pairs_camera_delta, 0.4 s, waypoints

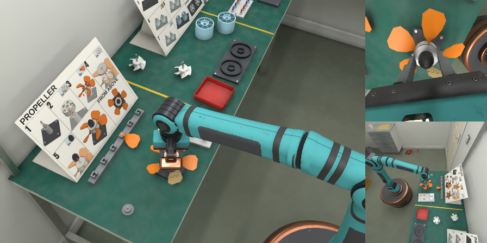R -37 113 1181, -2 58 81, 100 0 2, 48. Camera 1920, 2 -58 -81

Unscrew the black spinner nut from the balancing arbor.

position x=+0 y=+1 z=+0 rotation rx=-0.7 ry=+20.1 rz=+28.4
